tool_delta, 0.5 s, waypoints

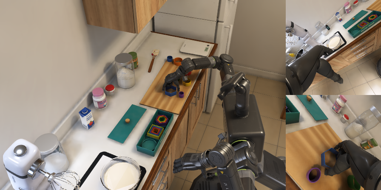R 105 1292 1405, 0 100 0, -100 0 9, 59, tips 15 -4 125, 15 97 125, 6 44 74, -10 40 66, -22 39 60. L 134 1047 640, 0 100 0, 90 0 -43, 96, tips 15 12 123, 21 -106 124, 4 -106 125, -13 -107 122, -28 -104 102. Base. Camera 1331, -4 69 73, 100 6 0

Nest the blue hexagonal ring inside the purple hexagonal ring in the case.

R499500500500501500474t500513501i501487501m500500498r500500498l500501499 L499500500 B500500500
